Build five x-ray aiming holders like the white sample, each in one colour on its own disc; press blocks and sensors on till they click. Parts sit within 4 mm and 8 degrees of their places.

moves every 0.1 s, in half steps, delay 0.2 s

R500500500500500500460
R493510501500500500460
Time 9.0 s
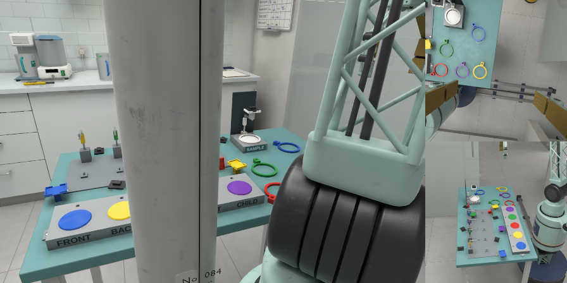C524 R621530431500600500594500534176e561395343

R483526502500500500460
R467552506500504500460
R454576509500508500460
R444590510500510500460
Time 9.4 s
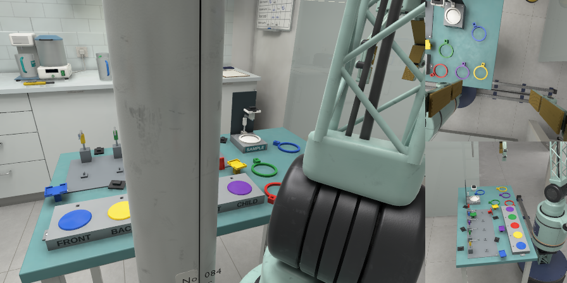C524 R619534432500600500594500534154e561395344

R444594510501510501460
R446592509503510500460
R450596508501510501460
R454598506501510501460
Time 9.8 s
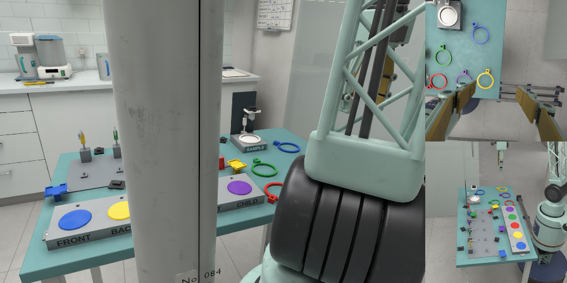C524 R607553434500600499596500527096e562397351

R464600505503510503460
R474590504503510503472
R486576502
R493556501503504500500
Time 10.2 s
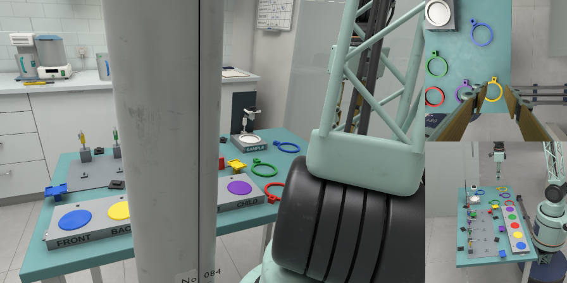C524 R598574435500600499598500519038e564401363

R497536500
R500516500
hold
R500500500
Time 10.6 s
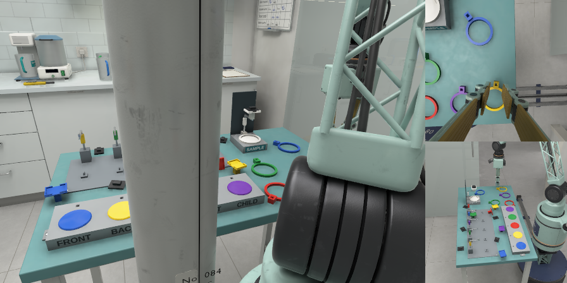C524 R597585436500600500599500517032e568405373

hold
hold
R499510499500498500500
R499528499500496500500
R500540500
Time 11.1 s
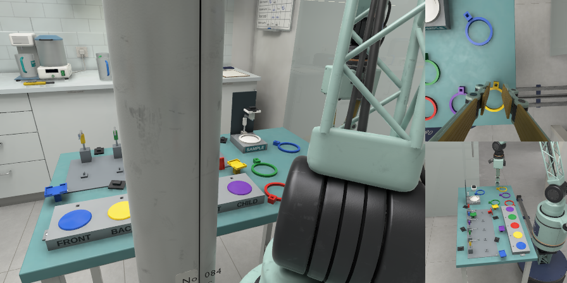C524 R597585436500600500599500517032e568405373

R500544500500498500500
R499536501
R499524501500500500480
R500510500
